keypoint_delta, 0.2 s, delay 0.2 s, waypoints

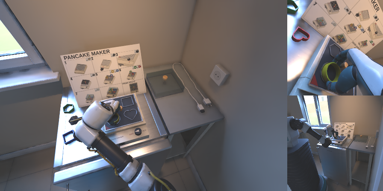R -147 562 332, 16 99 2, -19 1 98, 51, tips 15 13 124, 24 80 126, 6 79 125, -10 43 56, -22 42 51. Base. Camera 1503, 0 77 64, 100 0 0

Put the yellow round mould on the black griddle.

R500503500501500495499501503t500498500i500501500m500501500r500499500l501500500 B500500500
